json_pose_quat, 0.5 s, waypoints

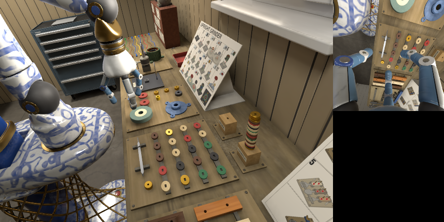R 339 -86 217, -1 0 -100, 96 -28 -1, 69, tips 0 -49 147, 34 20 147, -34 19 147. Base. Camera 393 -598 532, 8 79 -61, 97 -21 -14
{"arm": {"position": [0.339, -0.086, 0.217], "rotation": [0.003, -0.800, -0.600, 0.003], "gripper": 0.069, "thumb": [0.000, -0.049, 0.147], "index": [0.034, 0.020, 0.147], "middle": [-0.034, 0.019, 0.147]}, "base": [0.000, 0.000, 0.000]}

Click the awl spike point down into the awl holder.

{"arm": {"position": [0.330, -0.102, 0.181], "rotation": [0.002, -0.971, -0.238, 0.003], "gripper": 0.035, "thumb": [0.000, -0.030, 0.145], "index": [0.016, 0.009, 0.143], "middle": [-0.016, 0.009, 0.143]}}
